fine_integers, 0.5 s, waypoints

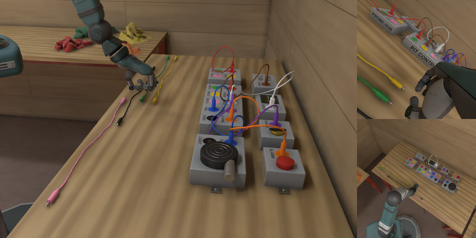R 445 -303 54, 5 5 -100, 69 -72 0, 5, tips 18 32 106, 18 62 107, 7 43 73. Base. Camera -84 -1176 481, 55 70 -46, 79 -61 0
44461,-30285,5362,-28874,-11653,-1074,546,1772,3197,10572,1837,6160,10704,656,4327,7343,0,0,0

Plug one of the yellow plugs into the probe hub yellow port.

47470,-28507,4623,-28434,-12654,-1035,688,1761,3134,10598,1762,6257,10809,656,4331,7366,-12,0,0
